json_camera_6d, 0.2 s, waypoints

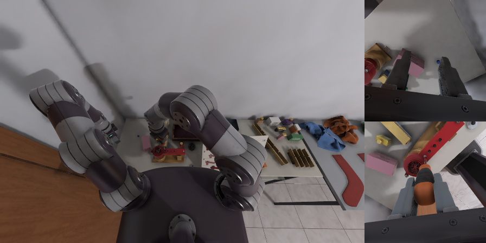R -119 98 709, 1 55 83, 80 50 -34, 29. L -421 108 784, 1 57 82, -68 -60 42, 46. Base. Head 0 56. Camera 1729, 0 -56 -83
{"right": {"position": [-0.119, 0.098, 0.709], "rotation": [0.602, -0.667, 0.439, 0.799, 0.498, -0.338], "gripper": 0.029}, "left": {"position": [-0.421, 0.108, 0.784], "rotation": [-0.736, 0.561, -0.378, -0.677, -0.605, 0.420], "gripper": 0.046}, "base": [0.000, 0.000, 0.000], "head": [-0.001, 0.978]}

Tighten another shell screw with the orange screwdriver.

{"right": {"position": [-0.119, 0.098, 0.709], "rotation": [0.562, -0.688, 0.460, 0.827, 0.469, -0.309], "gripper": 0.018}, "left": {"position": [-0.421, 0.108, 0.784], "rotation": [-0.738, 0.559, -0.379, -0.675, -0.613, 0.410], "gripper": 0.046}, "base": [0.000, 0.000, 0.000], "head": [-0.005, 0.976]}
